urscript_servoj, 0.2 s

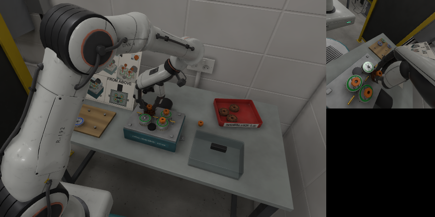R joints 29 28 90 0 102 -164, 542 -151 123, 1 0 -100, -6 100 0, 18, tips 21 46 177, 34 85 178, 8 86 177, -15 61 80, -31 59 72. Torso joints 483. Base. Camera -69 -294 699, 72 10 -68, 18 -98 4
servoj([0.5080, 0.4961, 1.5728, -0.0086, 1.7726, -2.8591])
rq_move(222)
set_thumb([0.021, 0.046, 0.177])
set_index([0.034, 0.085, 0.178])
set_middle([0.008, 0.086, 0.177])
set_ring([-0.015, 0.061, 0.080])
set_little([-0.031, 0.059, 0.072])
set_torso([0.483])
set_base([0.000, 0.000, 0.0000])

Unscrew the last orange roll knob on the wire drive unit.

servoj([0.5053, 0.5031, 1.5635, -0.0144, 1.7825, -2.8467])
rq_move(249)
set_thumb([0.020, 0.061, 0.173])
set_index([0.033, 0.080, 0.176])
set_middle([0.008, 0.080, 0.175])
set_little([-0.030, 0.059, 0.073])
set_base([0.000, 0.000, 0.0006])
